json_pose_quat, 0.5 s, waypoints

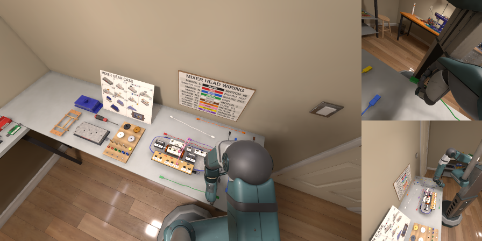R 129 281 72, 23 -11 -97, -46 -89 0, 0, tips 18 39 107, 19 52 108, 7 46 62. Base. Head 82 58. Camera -50 241 930, 7 52 -85, 99 -14 0
{"arm": {"position": [0.129, 0.281, 0.072], "rotation": [0.029, 0.964, -0.232, 0.125], "gripper": 0.000, "thumb": [0.018, 0.039, 0.107], "index": [0.019, 0.052, 0.108], "middle": [0.007, 0.046, 0.062]}, "base": [0.000, 0.000, 0.000], "head": [1.432, 1.014]}

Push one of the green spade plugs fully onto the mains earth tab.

{"arm": {"position": [0.117, 0.286, 0.136], "rotation": [-0.063, 0.921, -0.335, 0.192], "thumb": [0.020, 0.054, 0.098], "index": [0.022, 0.038, 0.099]}}
